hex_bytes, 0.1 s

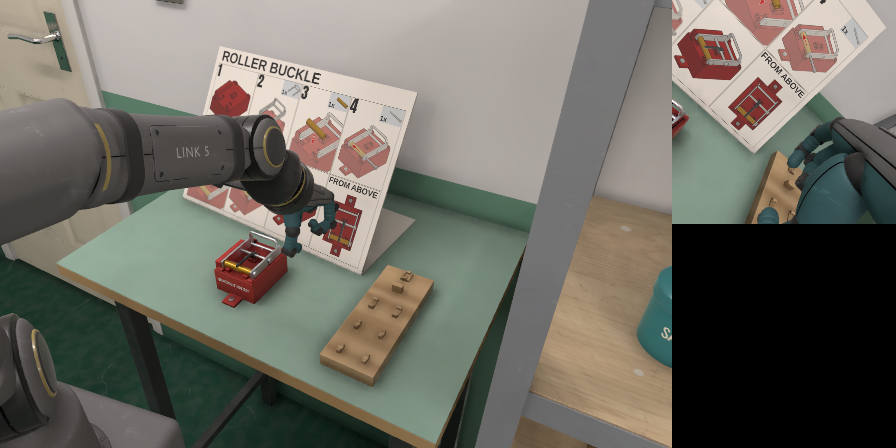R -34 434 571, 0 100 0, 63 0 78, 26, tips 13 13 91, 13 66 91, 6 37 62. Base. Camera 573, 0 58 82, 100 0 0

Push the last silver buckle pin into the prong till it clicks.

done
